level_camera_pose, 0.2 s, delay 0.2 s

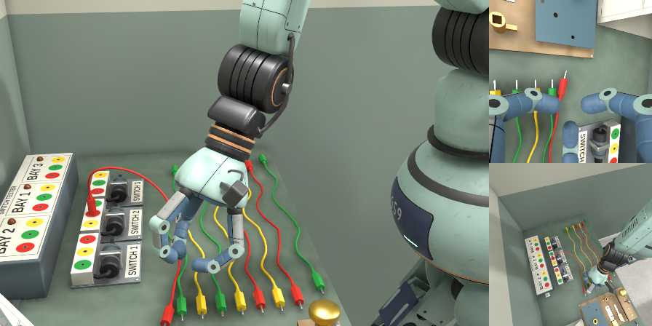R -79 406 574, -38 85 -37, -91 -27 31, 26, tips 0 -21 132, 18 10 132, -18 11 132. Base. Camera 483, 0 42 91, 100 0 0
R480602393462585463409473531026t500500500i500500500m500500500 B500500500

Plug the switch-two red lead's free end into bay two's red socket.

R474613387463585462408474530026
